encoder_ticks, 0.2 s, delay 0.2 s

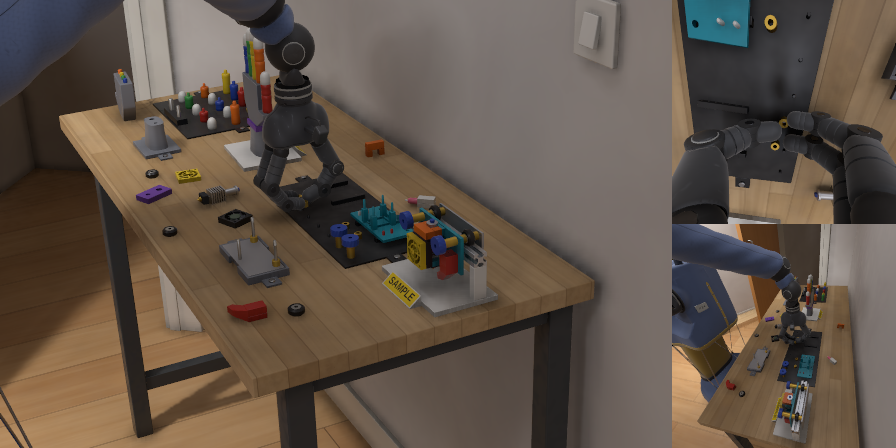R joints 131 15 -127 108 -55 30 -18, 712 -9 13, 1 0 -100, -95 -30 -1, 3, tips 0 -14 158, 15 13 160, -15 10 159. Torso joints 404. Base. Camera 450 -1667 759, 17 89 -42, 98 -21 -5
3540,2220,604,3279,1422,2386,1842,3,0,-14,158,15,13,160,-15,10,159,404,0,0,2048

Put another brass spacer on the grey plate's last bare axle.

3567,2226,608,3280,1414,2413,1837,1,0,-14,158,15,11,159,-15,10,159,404,0,0,2048
